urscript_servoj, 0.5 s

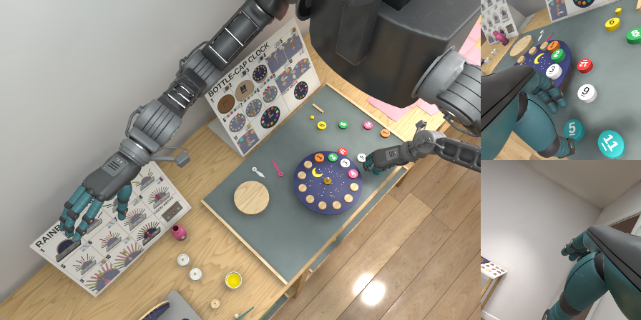R joints 57 12 -30 92 5 -57 32, 747 -83 649, 72 16 -67, 67 6 74, 96, tips 15 -12 123, 21 106 124, 4 106 125, -13 107 122. L joints -27 60 -76 119 -62 -40 79, 8 149 53, 1 0 -100, -72 70 0, 46, tips 15 -16 124, 24 -77 125, 6 -77 126, -10 -40 65. Torso joints 561. Base. Camera 677 313 1439, -24 -34 -91, -71 70 -8
servoj([0.9882, 0.2172, -0.5236, 1.5987, 0.0859, -0.9881, 0.5601]) # right
rq_move(0) # right
set_thumb([0.015, -0.012, 0.123]) # right
set_index([0.021, 0.106, 0.124]) # right
set_middle([0.004, 0.106, 0.125]) # right
set_ring([-0.013, 0.107, 0.122]) # right
servoj([-0.4678, 1.0401, -1.3234, 2.0693, -1.0805, -0.6977, 1.3704]) # left
rq_move(132) # left
set_thumb([0.015, -0.016, 0.124]) # left
set_index([0.024, -0.077, 0.125]) # left
set_middle([0.006, -0.077, 0.126]) # left
set_ring([-0.010, -0.040, 0.065]) # left
set_torso([0.561])
set_base([0.000, 0.000, 0.0000])

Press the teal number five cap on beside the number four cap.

servoj([-0.4651, 1.0177, -1.3201, 2.0286, -1.0945, -0.6824, 1.3891]) # left
rq_move(149) # left
set_thumb([0.015, -0.021, 0.124]) # left
set_index([0.023, -0.072, 0.125]) # left
set_middle([0.006, -0.072, 0.126]) # left
